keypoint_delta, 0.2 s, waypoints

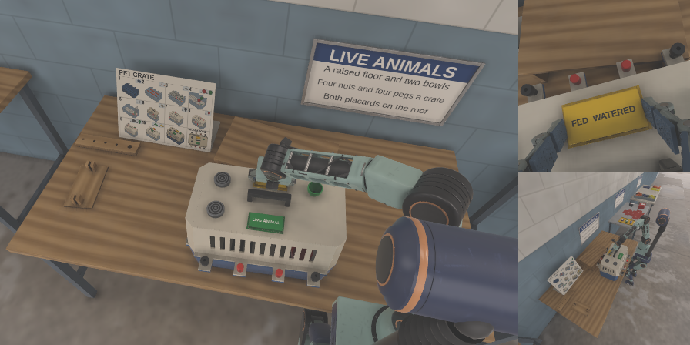R 87 893 616, 4 90 43, 99 2 -12, 99. Base. Camera 1192, 4 81 58, 100 -5 0

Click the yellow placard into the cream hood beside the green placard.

R499523502516505491494500492 B500500500
